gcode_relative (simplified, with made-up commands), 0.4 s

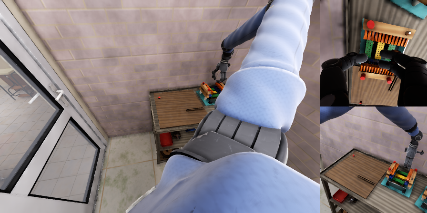R 356 -1120 174, 0 -1 -100, -87 48 -1, 28, tips 0 -27 161, 15 24 160, -15 24 160. Base. Head -46 44. Camera 110 -70 735, 49 -51 -71, -72 -69 0

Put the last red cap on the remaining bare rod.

G91 G1 X70.8 Y88.6 Z-8.2 A0.0 B0.1 C-6.7 S27.1
